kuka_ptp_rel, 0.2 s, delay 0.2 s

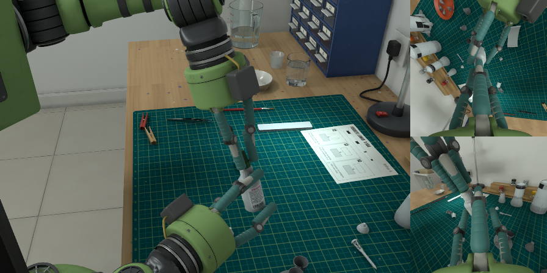R joints 48 1 -46 60 -58 46 68, 561 192 192, 11 99 7, 88 -12 45, 53. L joints 102 48 -86 106 -97 89 -167, 535 196 245, 37 -1 -93, -66 -71 -26, 15. Torso joints 648. Camera 792 -223 623, -50 65 -57, 80 61 -1

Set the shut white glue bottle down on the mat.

R: PTP_REL {A1 -1.69, A2 3.41, A3 1.77, A4 3.14, A5 -0.06, A6 1.84, A7 0.99}
R: GRIP(55.3)
L: PTP_REL {A1 -3.40, A2 -1.90, A3 -1.20, A4 -6.01, A5 2.28, A6 0.17, A7 4.44}
L: GRIP(0.1)
SET_torso({t1 0.9})
